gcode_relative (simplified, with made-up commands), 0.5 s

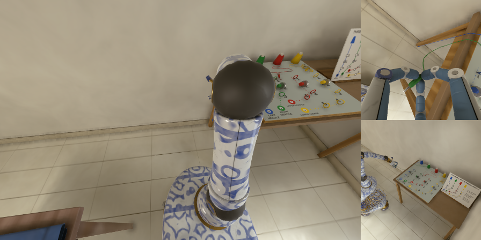R 565 -146 795, 49 -20 -85, 6 -96 26, 9, tips 0 -13 132, 10 4 131, -12 6 132. Base. Head -7 51. Camera 15 142 1300, 62 -7 -78, -11 -99 0

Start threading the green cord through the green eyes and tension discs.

G91 G1 X0.1 Y-0.3 Z45.3 A0.0 B0.0 C0.0 S0.0
